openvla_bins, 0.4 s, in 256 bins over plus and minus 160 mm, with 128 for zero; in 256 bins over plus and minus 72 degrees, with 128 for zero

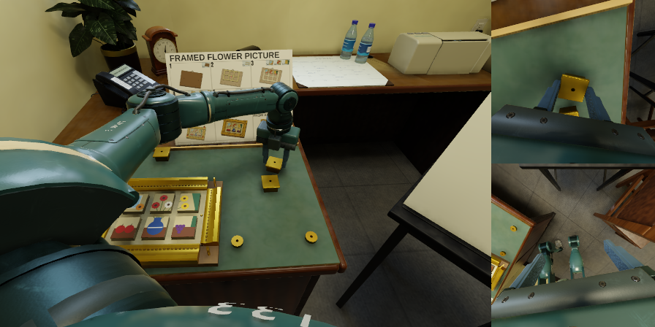R 355 112 213, 0 73 68, 80 41 -44, 110. L 89 -8 718, 0 73 68, 93 24 -26, 47. Base. Head 37 43. Camera 1274, 0 -73 -68

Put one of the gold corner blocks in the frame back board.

128 128 128 128 128 128 255 123 105 104 128 125 126 87 128 128 128 128 128
